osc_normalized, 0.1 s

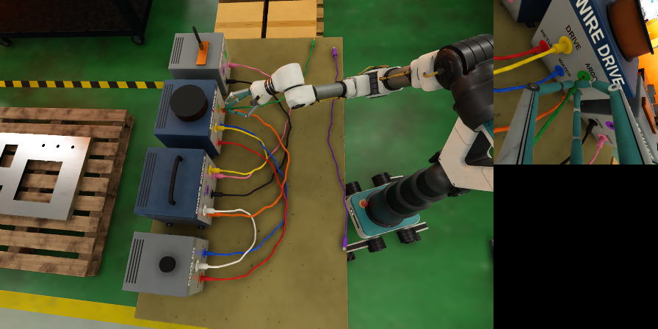R 605 -500 123, 77 -22 -60, 1 -93 36, 9, tips 0 -11 199, 7 4 198, -10 9 199. Base. Camera 580 96 1089, 2 -34 -94, -96 27 -12

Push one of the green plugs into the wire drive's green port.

[0.006, -0.005, 0.002, -0.011, 0.006, -0.042, 1.00, 0.000, 0.000, 0.000, 0.000, 0.000, 0.000, 0.000, 0.000, 0.000, 0.000, 0.000, 0.000]
